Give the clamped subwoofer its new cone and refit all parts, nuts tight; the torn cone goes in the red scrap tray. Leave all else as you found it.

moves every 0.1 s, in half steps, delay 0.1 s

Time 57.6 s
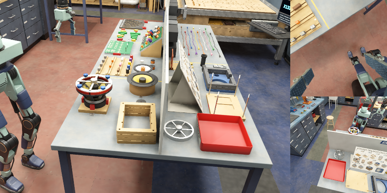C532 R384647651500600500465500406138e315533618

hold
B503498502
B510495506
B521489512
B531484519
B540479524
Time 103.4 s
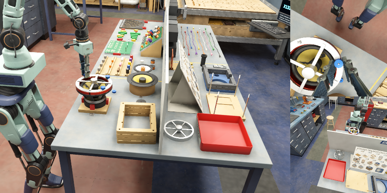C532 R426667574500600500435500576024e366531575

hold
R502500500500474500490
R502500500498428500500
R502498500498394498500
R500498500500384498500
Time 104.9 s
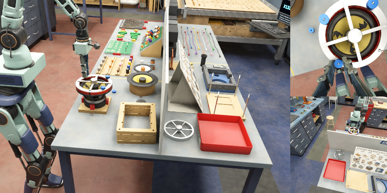C532 R426667574500600500500500400023e366531570

R499500496500386500500
R499500496498384498500
R499500496498384498500
R499500496498384500500
R499500496498384500500
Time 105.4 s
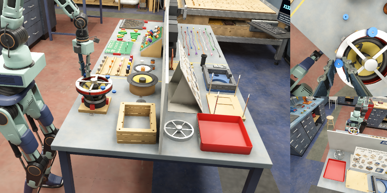C532 R426667575500600500589500454023e366531568

R499500496498386498500
R499500494498384498500
R499500494498384498500e500500482
R499500494498384500500
R499500494498384500500
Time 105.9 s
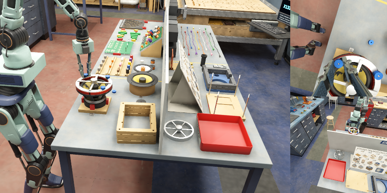C532 R426666575500600500581500558023e367531565

R499500494498384500500
R501500494498384500500
R501500494498410500500
R501500494498458500500
hold
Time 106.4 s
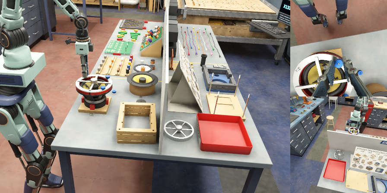C532 R426666575500600501493499600023e367531561

hold
R500500498500500500500
hold
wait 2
R500500500500500500500
hold
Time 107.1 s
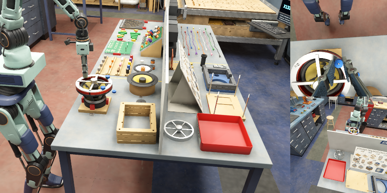C532 R426666575500600501488499599023e367531561

hold
hold
R500500500500500500510
hold
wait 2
R500500500500502500500
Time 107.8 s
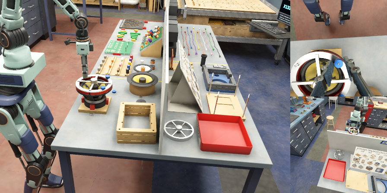C532 R426666575500600501487499599033e367531561

R500500498498530500500
R499500496498574500500
R500500498500602500500
R500500500502612498500
R500500500500614500500
